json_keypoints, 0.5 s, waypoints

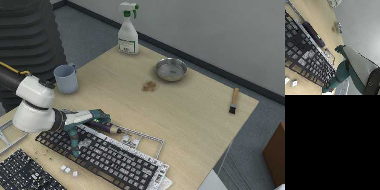R 350 -618 860, 41 -23 -88, 54 84 3, 96, tips 14 -26 114, 21 120 115, 4 121 116, -13 122 112, -29 118 91. Camera 470 -1117 1534, 7 71 -70, 100 -9 0
{"arm": {"points": [301.4, -590.4, 966.2, 318.9, -666.7, 858.3, 382.0, -569.5, 862.1], "thumb": [13.9, -26.2, 114.4], "index": [20.9, 120.3, 114.8], "middle": [3.9, 120.8, 115.7], "ring": [-12.5, 122.0, 112.3], "little": [-28.7, 118.2, 91.1]}}

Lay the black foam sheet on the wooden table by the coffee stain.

{"arm": {"points": [301.8, -590.3, 946.4, 319.3, -666.4, 838.4, 382.3, -569.2, 842.3], "thumb": [15.4, -27.5, 113.4], "index": [20.8, 120.5, 114.7], "middle": [3.9, 121.0, 115.6], "ring": [-12.6, 122.3, 111.9], "little": [-28.3, 118.8, 90.5]}}
